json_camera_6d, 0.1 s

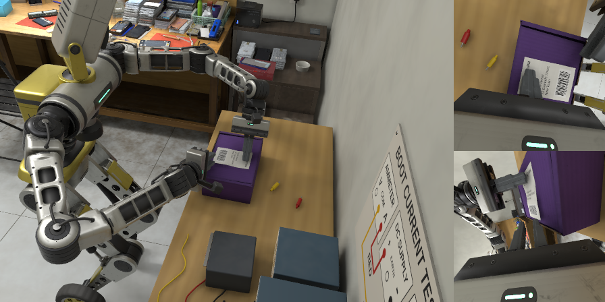R -48 24 1149, 38 -28 88, -12 93 35, 16. L 59 18 1199, -14 97 21, -98 -17 13, 0. Base. Camera 878, 5 -76 -65
{"right": {"position": [-0.048, 0.024, 1.149], "rotation": [0.919, 0.235, -0.318, -0.119, 0.931, 0.346], "gripper": 0.016}, "left": {"position": [0.059, 0.018, 1.199], "rotation": [-0.164, 0.183, -0.969, -0.976, -0.170, 0.133], "gripper": 0.000}, "base": [0.000, 0.000, 0.000]}

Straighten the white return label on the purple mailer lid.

{"right": {"position": [-0.054, 0.028, 1.120], "rotation": [0.928, 0.185, -0.324, -0.079, 0.946, 0.314], "gripper": 0.016}, "left": {"position": [0.055, 0.013, 1.196], "rotation": [-0.162, 0.189, -0.968, -0.976, -0.173, 0.130], "gripper": 0.000}, "base": [0.000, 0.000, 0.000]}
